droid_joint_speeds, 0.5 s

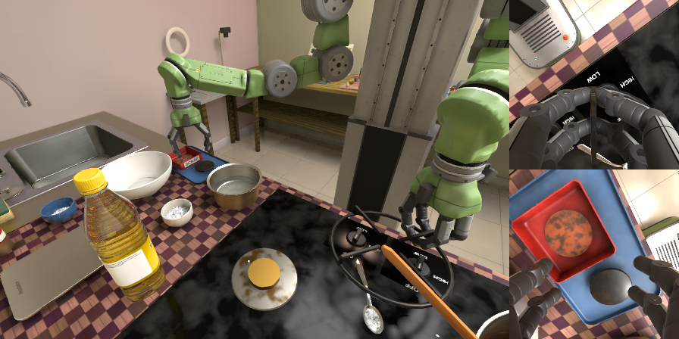R joints 38 -12 79 39 131 133 -61, 427 -467 62, 0 -1 -100, -90 44 -1, 85, tips 18 -51 147, 18 50 147, -18 46 147, -18 -46 147. L joints 1 -50 87 75 116 151 -8, 368 211 72, -4 3 -100, 55 84 0, 0, tips 19 6 146, 18 -9 146, -18 -5 145, -18 5 146. Torso joints 795. Base. Camera 797 192 444, -59 -58 -56, -68 74 -5

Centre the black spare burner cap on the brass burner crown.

[-0.17, -0.30, 0.19, 0.09, -0.01, -0.01, -0.40, 0.35, 0.000, 0.000, 0.000, 0.000, 0.000, 0.000, 0.000, 0.000, 0.000, 0.000, 0.000, 0.000, 0.00, 0.00, 0.00, 0.00, 0.00, 0.00, 0.00, 1.00, 0.000, 0.000, 0.000, 0.000, 0.000, 0.000, 0.000, 0.000, 0.000, 0.000, 0.000, 0.000, 0.000, 0.000, 0.000, 0.000]
